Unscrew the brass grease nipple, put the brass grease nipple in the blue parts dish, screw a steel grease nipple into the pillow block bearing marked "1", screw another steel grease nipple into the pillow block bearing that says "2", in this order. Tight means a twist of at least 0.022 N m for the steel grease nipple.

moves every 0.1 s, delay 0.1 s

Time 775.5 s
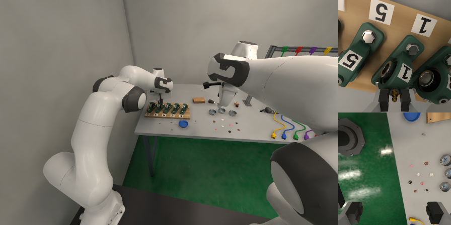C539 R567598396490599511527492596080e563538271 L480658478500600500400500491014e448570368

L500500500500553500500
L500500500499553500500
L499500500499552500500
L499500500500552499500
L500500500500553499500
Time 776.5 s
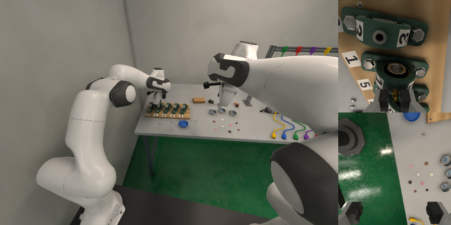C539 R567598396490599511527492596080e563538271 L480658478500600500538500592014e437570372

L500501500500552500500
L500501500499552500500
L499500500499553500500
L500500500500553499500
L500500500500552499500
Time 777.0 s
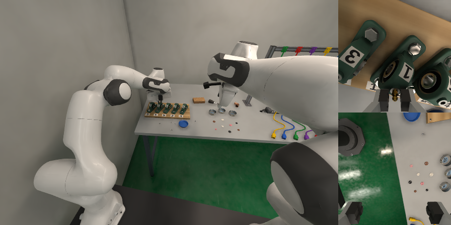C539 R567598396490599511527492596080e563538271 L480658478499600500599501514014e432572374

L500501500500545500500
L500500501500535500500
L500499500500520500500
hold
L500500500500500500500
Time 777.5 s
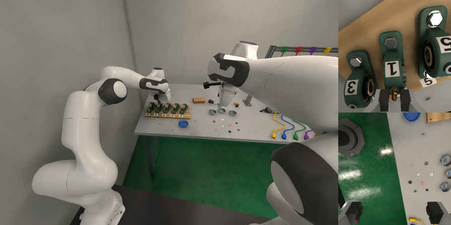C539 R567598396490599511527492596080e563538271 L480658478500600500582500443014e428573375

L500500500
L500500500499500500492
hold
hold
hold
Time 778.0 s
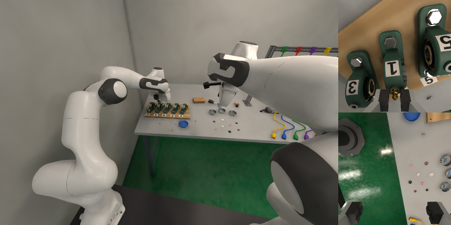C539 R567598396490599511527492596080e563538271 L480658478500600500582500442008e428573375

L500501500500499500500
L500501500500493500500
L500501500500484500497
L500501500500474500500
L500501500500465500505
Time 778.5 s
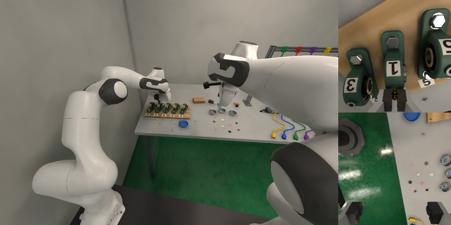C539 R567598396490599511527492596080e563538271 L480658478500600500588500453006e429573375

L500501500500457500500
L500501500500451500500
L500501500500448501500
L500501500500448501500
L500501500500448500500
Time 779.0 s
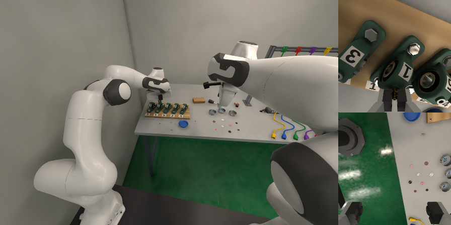C539 R567598396490599511527492596080e563538271 L480657478500600500593500536006e433572373

L500501500500448500500
L500501499500448501500
L500501499500448501500
L500501499500448500500
L499501499500448500500
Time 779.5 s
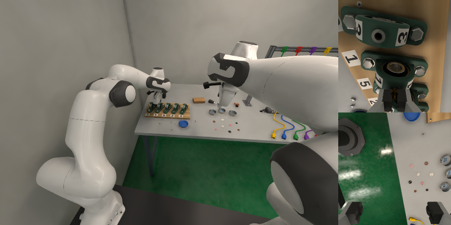C539 R567598396490599511527492596080e563538271 L480657478500600500519500598006e438570371

L500501499500448501500
L500501499500448501500
L500501499500448500500
L499501499499448500500
L499501499499448500500
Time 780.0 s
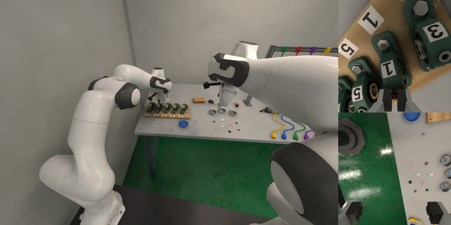C539 R567598396490599511527492596080e563538271 L480657478500600501426500567006e443570370

L500501499500448500500
L500501499500448501500
L500501499499448501500
L500501499499448500500e513502496
L500501499500448500500
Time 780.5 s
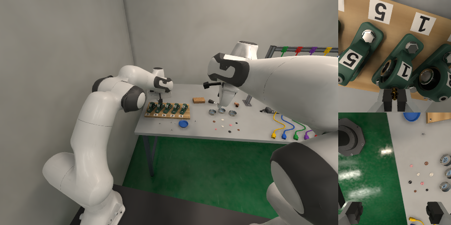C539 R567598396490599511527492596080e563538271 L480657478500600500404500473006e448570368

L500501499500449501500
L500501499500449500500
L500501499500448500500
L500501499499448500500
L500501499499455500500
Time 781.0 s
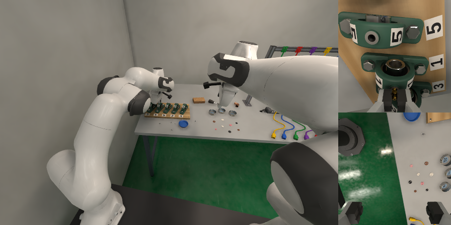C539 R567598396490599511527492596080e563538271 L480657478500600501472501404006e454571366

L500501499500465500500
L500501499500480500500
hold
hold
L500501499500500501510
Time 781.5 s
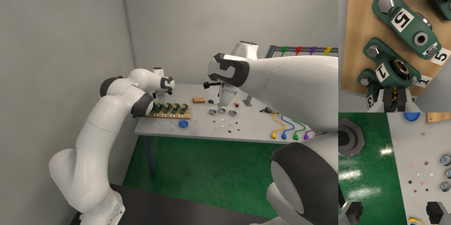C539 R567598396490599511527492596080e563538271 L480657478501600500526500404006e456572365

L500501499500500501508
hold
hold
L500500500500502500500
L500500500500508500500
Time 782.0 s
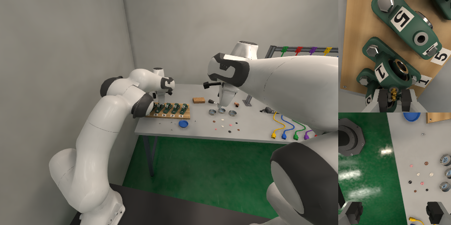C539 R567598396490599511527492596080e563538271 L480658478500600500527500404016e457572365

L500500500500516500500
L500500500500526500500
L501499500500536499500
L500499501499544500500
L500500500500550500500
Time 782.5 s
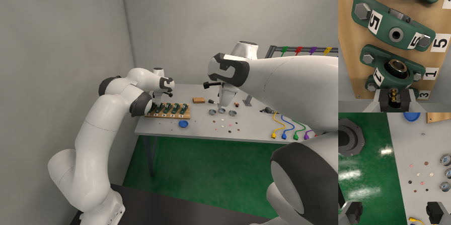C539 R567598396490599511527492596080e563538271 L480657478500600500487500401014e454571366

L500501500500552500500
L499500500500553500500
L500500500500553500500
L500499500500553500500
L501499500500553499500
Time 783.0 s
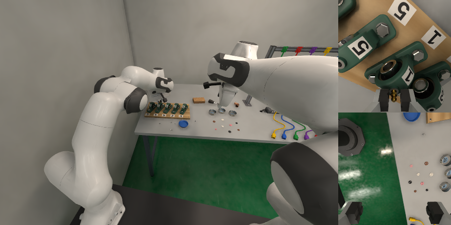C539 R567598396490599511527492596080e563538271 L480658478500600500410500457014e449570367

L500500500499552499500
L500500500500552500500
L500500501500553500500
L500500500500553500500
L499500500500552500500
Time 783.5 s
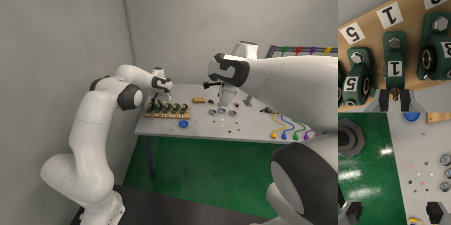C539 R567598396490599511527492596080e563538271 L480657478500600500417500556014e444570369

L500500500500552499500
L500500500500553499500
L499501500500553500500
L500500500500552500500
L500499500500552500500
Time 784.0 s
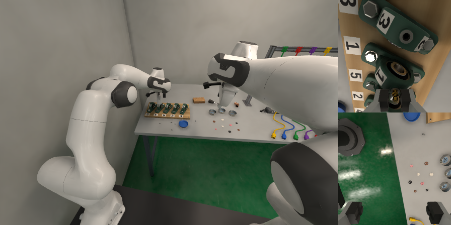C539 R567598396490599511527492596080e563538271 L480658478500600500505500600014e439570371

L500500500500553500500
L500500500499553500500
L500500500499552500500
L499500500500552499500
L500500500500552499500
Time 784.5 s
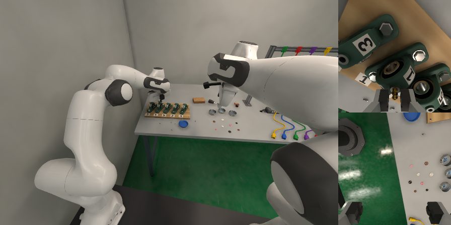C539 R567598396490599511527492596080e563538271 L480657478499600500588501548014e434571373

L500500501500545500500
L500500500500535500500
L500500500500520500500
L500501500499507500500
hold
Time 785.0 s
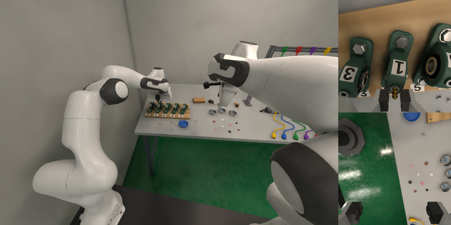C539 R567598396490599511527492596080e563538271 L480657478500600501597500475014e430572374

hold
L500500500500499500492
hold
hold
hold
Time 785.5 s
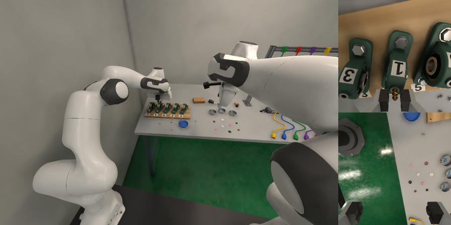C539 R567598396490599511527492596080e563538271 L480657478500600500597500474014e430573374

hold
hold
hold
L500500500500494500497
L500500500500485500500
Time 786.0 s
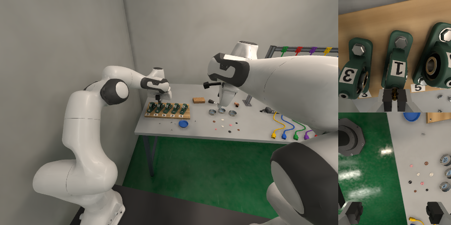C539 R567598396490599511527492596080e563538271 L480657478500600500597500476006e430573374

L500500500500475500505
L500500500500467500500
L500500500501460500500
L500500500501454500500
L500500500500451500500
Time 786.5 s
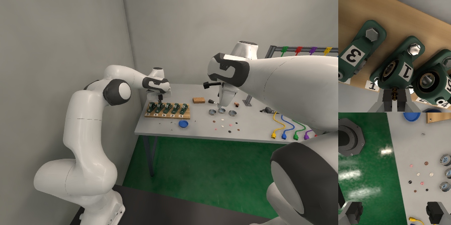C539 R567598396490599511527492596080e563538271 L480657478500600500593500536006e432572373

L500500500500451500500
L500500500500451500500
L500500499500451500500
L500500499500451501500
L500500499500451501500
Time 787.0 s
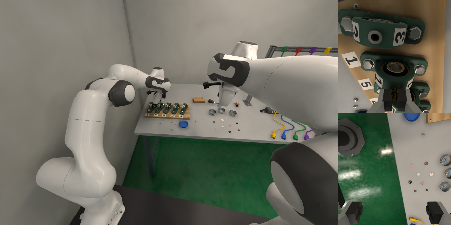C539 R567598396490599511527492596080e563538271 L480657478501600500533500594006e437570372

L500501499500451500500
L499501499500451500500
L500501499499451500500
L500501499499451500500
L500501499500451501500
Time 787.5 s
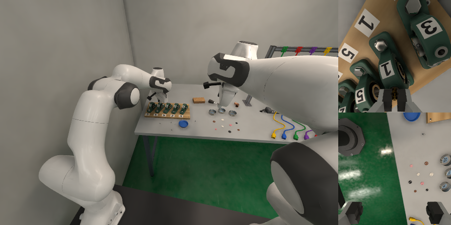C539 R567598396490599511527492596080e563538271 L480657478501600500434500575006e442570370

L500501499500451501500e513500496
L500501499500451500500
L500501499499451500500
L500501499499451500500
L500501499500451500500
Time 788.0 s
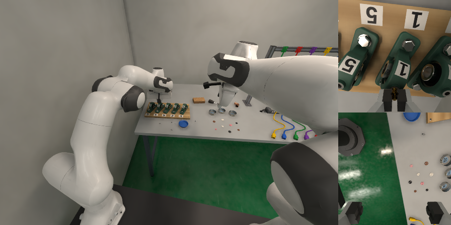C539 R567598396490599511527492596080e563538271 L480657478500600500401500489006e447570368

L500501499500451501500
L500501499499451501500
L500501499500451500500
L500501499500452500500
L500501499500458500500
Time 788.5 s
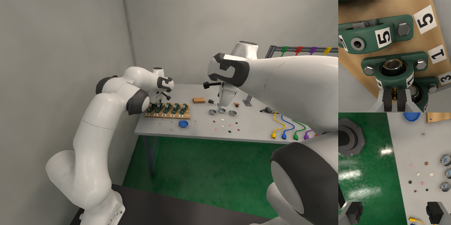C539 R567598396490599511527492596080e563538271 L480657478500600501452501412006e452571367

L500501500500467500500
L500501499500481500500
L500500499
L500499499
L500498500
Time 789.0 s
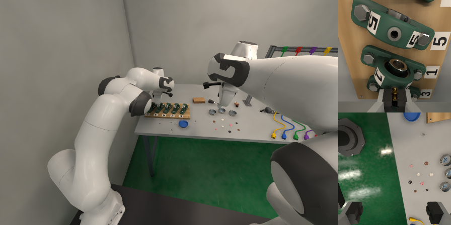C539 R567598396490599511527492596080e563538271 L480657478500600501492501400006e455571366

hold
L500498500500500500500
hold
hold
L503490496500499498500
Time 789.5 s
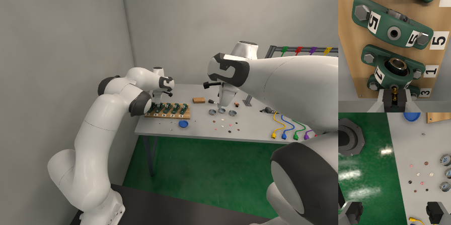C539 R567598396490599511527492596080e563538271 L480656478500600500492500400006e454571366

L508481491501498496500
L517482480504495491500
L526494469504492486500
L529503464504491484500
L530505464504491483500
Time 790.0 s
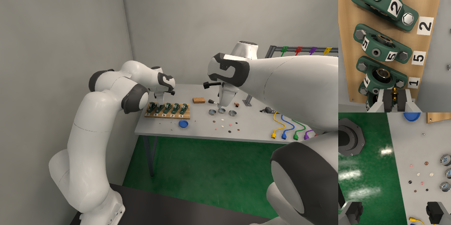C539 R567598396490599511527492596080e563538271 L488651468516598506502506400006e453560358

L531506464503491482500
L530505464503492482500
L530505464502492482500
L530506464501492482500
L530506464501493482500
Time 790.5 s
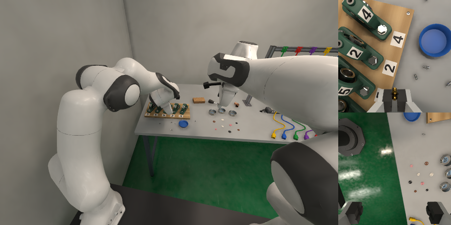C539 R567598396490599511527492596080e563538271 L505654448546587518522508403006e450549348

L530506465501494482500e499496494
L529508467500494483500
L528511471500495484500
L522516482499497489500
L516519493499499494500
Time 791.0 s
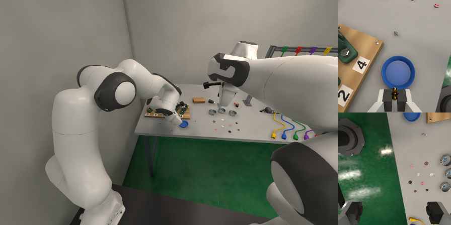C539 R567598396490599511527492596080e564538271 L520659430567569527535502406006e449547345

L509514499
hold
hold
hold
L504511505
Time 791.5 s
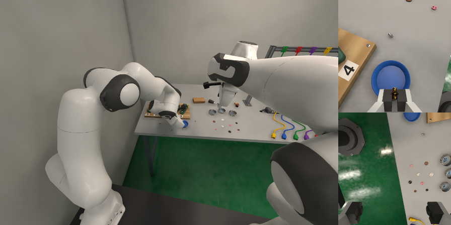C539 R567598396490599511527492596080e563538271 L523663429570567526535500406006e451550348

L509521509
L510527509
L507523507
L505519503
L502514501
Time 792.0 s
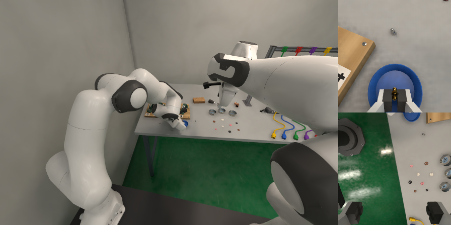C539 R567598396490599511527492596080e563538271 L527674433569567526535500406006e455558354

L501507500
hold
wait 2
L500500500500500500513
hold
hold
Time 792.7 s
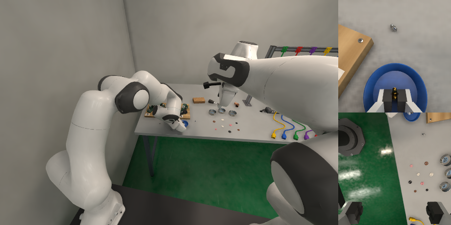C539 R567598396490599511527492596080e563538271 L527677433570567526535500406006e457561356

hold
hold
hold
L499493500
L498481500
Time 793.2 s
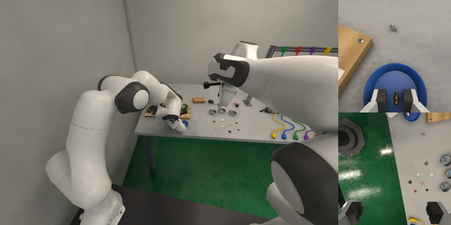C539 R567598396490599511527492596080e563538271 L527677433570567526535500406019e457560356

L488473502500497500500
L472475502499492502500
L458482504498488503500
L453488504498487502500
L455498504499488502500
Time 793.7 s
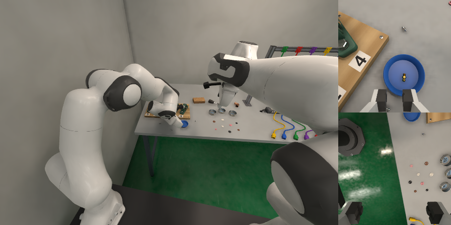C539 R567598396490599511527492596080e563538271 L517665434565569533545500411019e451551350

L461508505499489502500
L475516504499492501500
L491521503
L501517502
L502509501
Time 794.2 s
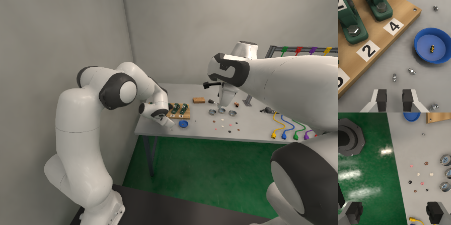C539 R567598396490599511527492596080e563538271 L500670436558570542559500419019e448551351

hold
L500500500
L500500500
L502503502500501500500
L507509505500504500500
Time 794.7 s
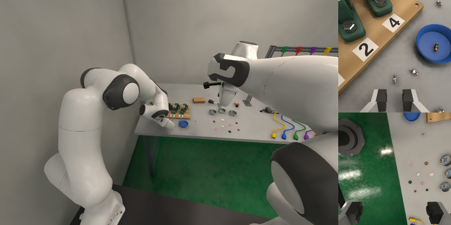C539 R567598396490599511527492596080e563538271 L501672437558570542559500419019e449552352

L509512507500505500500
L508511506500504500500
L506507504500503500500
L503505502
L501502501
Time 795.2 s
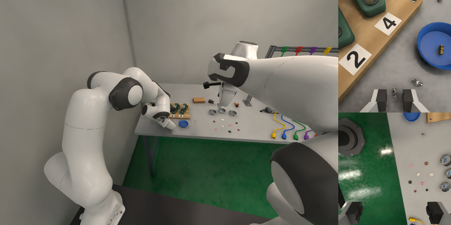C539 R567598396490599511527492596080e563538271 L504677439560571537553500415019e450557356

L500502500
hold
L500501500
hold
L500501500
hold
L500501500
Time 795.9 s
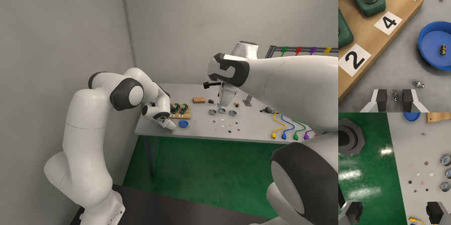C539 R567598396490599511527492596080e563538271 L505678440560571537553500415019e451557357

hold
hold
L500501500500500500494
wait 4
L500501500500500500496
hold
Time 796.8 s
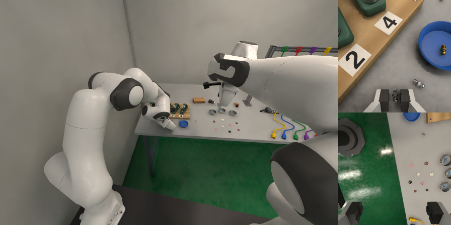C539 R567598396490599511527492596080e563538271 L505678440560571537553500415008e451557357

L500501500500500500497
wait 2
L500500500
L500498500
L500495500
L500492500
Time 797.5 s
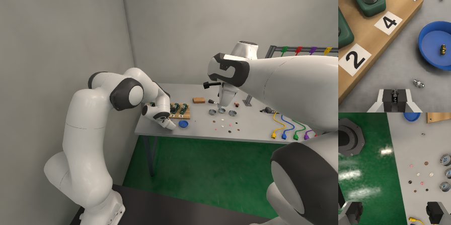C539 R567598396490599511527492596080e563538271 L505678439560571537553500415007e451557356

L500491500
L500491500
L500492500
hold
hold
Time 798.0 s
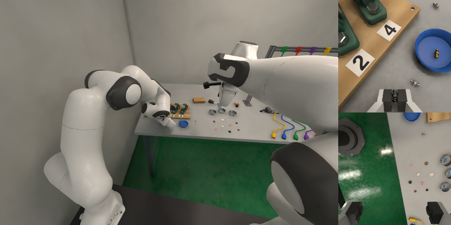C539 R567598396490599511527492596080e563538271 L504673439560571537553500415007e450555354

hold
L498489505505505504500
L495479510511512509500
L491477515517520515500
L487485518522526520500
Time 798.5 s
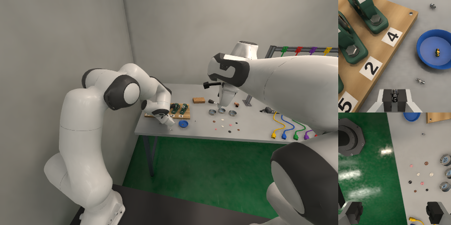C539 R567598396490599511527492596080e563538271 L503667442558572538541514410007e449553353

L486488521524528522500
L486487522523529523500
L487488522522529523500
L486488521522529522500
L486489521521530523500
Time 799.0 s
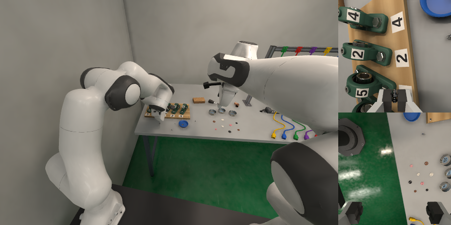C539 R567598396490599511527492596080e563538271 L495661454548578541474557422007e449552351

L486488522520530523500
L487489521519530523500
L486489520518530523500
L487488521517531524500e503502501
L487488521517531524500e503503502
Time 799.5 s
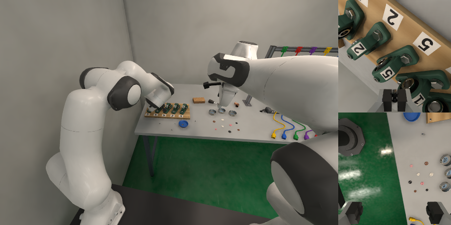C539 R567598396490599511527492596080e563538271 L488654465538581544417551478007e449553353

L486489521516531524500
L485490521514531524500
L487498519512529522500
L491507515510524518500
L494514509506514511500
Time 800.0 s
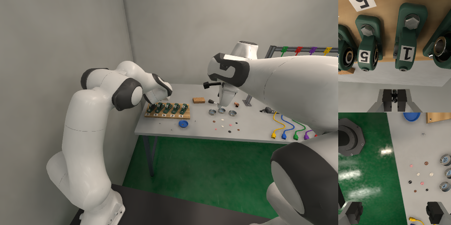C539 R567598396490599511527492596080e563538271 L481650476528584547409507541007e449555355

L497514503
L500509499
L500504500
hold
hold
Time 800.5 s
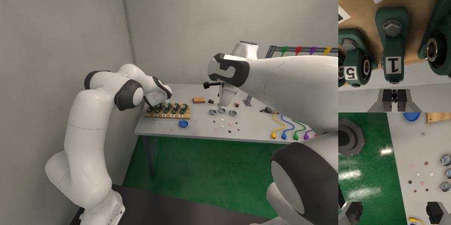C539 R567598396490599511527492596080e563538271 L480655478526584548412500548007e449558359

L500502500
L500503500
L500504500
L500503500
L500502500
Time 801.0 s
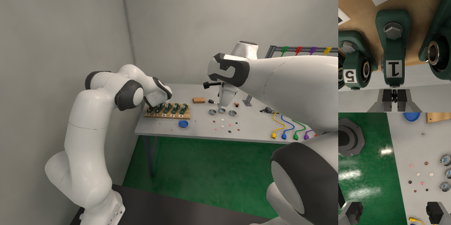C539 R567598396490599511527492596080e563538271 L480657478526584548412500548007e449559359

L500501500
L500501500
L500501500
hold
hold
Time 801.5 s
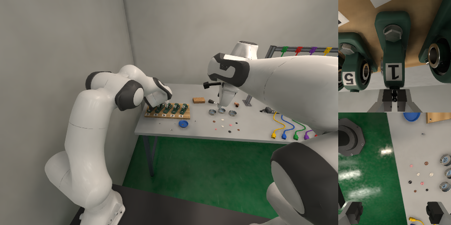C539 R567598396490599511527492596080e563538271 L480657478526584548412500548006e449559359

L500501500
hold
hold
hold
L500502500
hold
